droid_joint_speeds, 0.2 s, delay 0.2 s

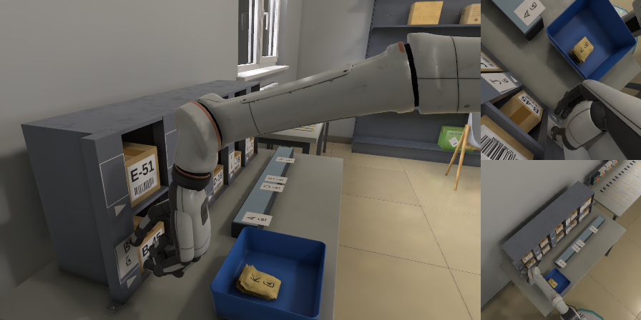R joints -6 22 86 -9 65 143, 757 103 114, 75 33 -58, -55 -19 -81, 28, tips 22 43 176, 34 93 178, 9 93 178, -14 57 93, -30 55 84. Torso joints 328. Base. Camera 357 410 485, 48 -80 -36, -85 -52 1

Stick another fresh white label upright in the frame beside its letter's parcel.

[-0.06, 0.04, -0.06, -0.03, 0.01, 0.07, 0.77, 0.000, 0.000, 0.000, 0.000, 0.000, 0.000, 0.000, 0.000, 0.000, 0.000, 0.000, 0.000, 0.000, 0.000, 0.000, 0.000, 0.000, 0.000, 0.00]
